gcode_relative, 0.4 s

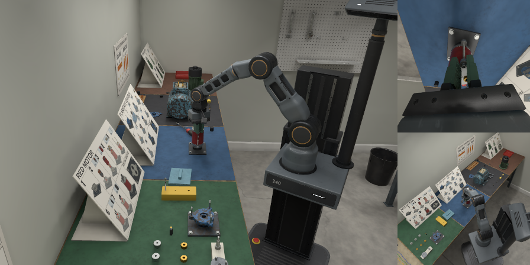R 66 -498 134, 0 -1 -100, 81 -59 0, 14. Base. Camera 1317 209 840, -78 -44 -45, -51 86 4

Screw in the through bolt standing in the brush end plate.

G91 G1 X-0.1 Y-0.1 Z-0.3 A-0.1 B-0.1 C45.6 S13.8
